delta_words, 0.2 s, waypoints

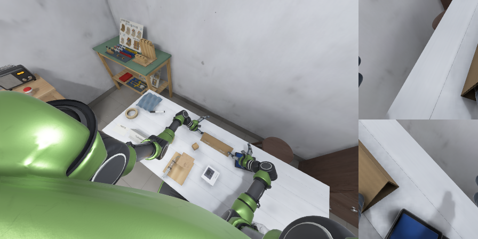R 432 844 276, 10 57 81, 87 -45 21, 126, tips 0 -74 146, 12 74 147, -12 74 147. L 222 847 478, 92 34 19, -6 60 -80, 126, tips 0 75 146, 12 -74 147, -12 -74 147. Base. Camera 907, 0 84 54, 100 0 0

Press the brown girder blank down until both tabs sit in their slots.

R right 2 down 4 away 2 tipaway 0t500503501i500500500m500500500 L left 1 down 13 near 4 tipaway 3 tipleft 1t500520488
